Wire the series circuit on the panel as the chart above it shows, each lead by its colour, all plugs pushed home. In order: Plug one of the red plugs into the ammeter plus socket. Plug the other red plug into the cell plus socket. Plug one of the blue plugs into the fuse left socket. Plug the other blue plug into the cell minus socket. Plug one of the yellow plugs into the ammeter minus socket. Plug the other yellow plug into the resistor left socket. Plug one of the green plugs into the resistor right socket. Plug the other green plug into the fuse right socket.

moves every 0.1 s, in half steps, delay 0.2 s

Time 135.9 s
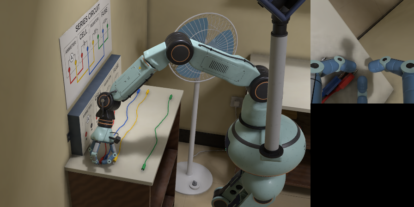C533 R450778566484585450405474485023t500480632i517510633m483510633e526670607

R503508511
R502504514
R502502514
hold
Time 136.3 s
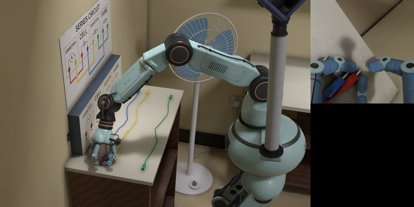C533 R450780568484585450405473486023t500480632i517510633m483510633e526671607

hold
Rm499500500
hold
Rt500505500i496498500m504497500
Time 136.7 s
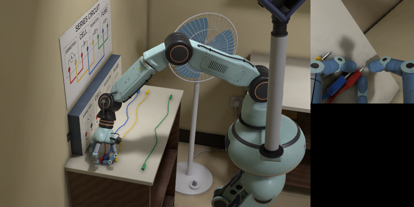C533 R450780570484585450405473486023t500481632i517510633m483510632e526671608

R500502500
Ri496497500
R500502500t500504500i496497500m504497500
Rt500499500i496497500m499500500
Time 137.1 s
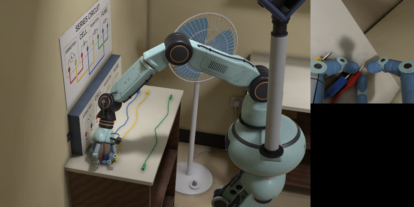C533 R450780570484585450405473486016t500485632i514508633m486508633e526671608

Ri495498500m499500500
Ri495498500
Ri495498500
Ri495497500
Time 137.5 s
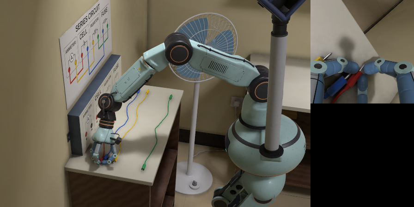C533 R450780570484585450405473486012t500484632i509505633m487508633e526671608

Rt500501500i499499499m501499499
Rt500503498i497498496m504497497
Rt500504498i497498496m505497497
hold
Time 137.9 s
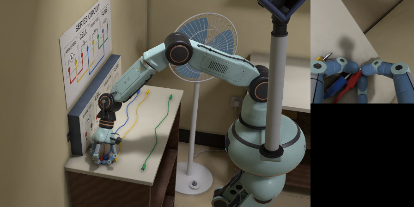C533 R450780570484585450405473486009t500484632i506504633m487508632e526671608

R497498491t500504499i497498499m504497498
R493496481t500504498i496498498m504496497
R491496476i497498498
R489498471i498499499m504496498
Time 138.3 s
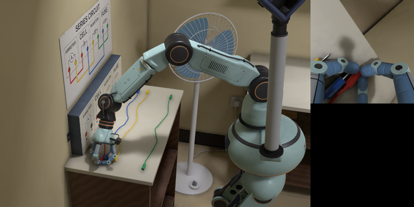C533 R450780568484585450405473486006t500486632i505503631m489508632e526671608

R491500476
R493502481t500503498i499499499m503497498
R496502487t500501500i500499500m501499499
R499500496t500499500i501500500m499501500
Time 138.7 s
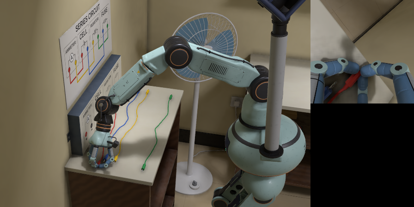C533 R448780563484585450405473486006t500486632i504503631m489507632e525673605

Rt500497500i503502500m497502500
Rt500495500i505503500m495503500
Rt500494500i511506501m494503500
Rt500498500m497501500
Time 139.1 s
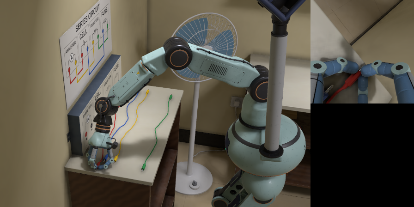C533 R448780562484585450405473486010t500483632i506504631m487509632e525673604

Ri507504501
R500498500
R501488504497500500500
R501480510496500501500
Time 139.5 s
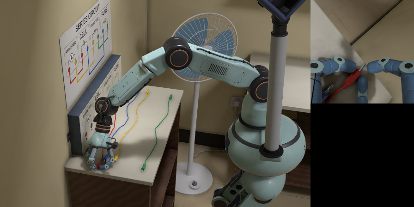C533 R448780562484585450405473486023t500480633i516509632m483511632e525673604

R505482520493498501500
R506490527489498503500
R505504528489500503500
R505518523491500503500
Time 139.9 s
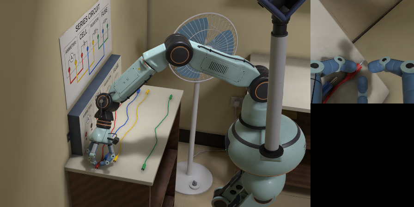C533 R448776566483582445405471486023t500480633i517510632m483510632e526670608

R502522514
R501518504497500500500
R501512501
hold
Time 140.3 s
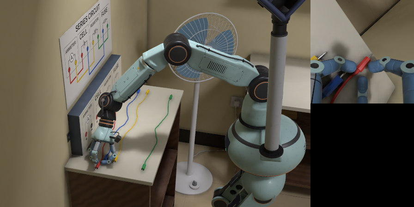C533 R449780569482579442406469488023t500480633i517510632m483510632e525672611

Rm499498501
Rt500498501
Rt500505501i496498501m503496501
R500506500i496498500m503496500
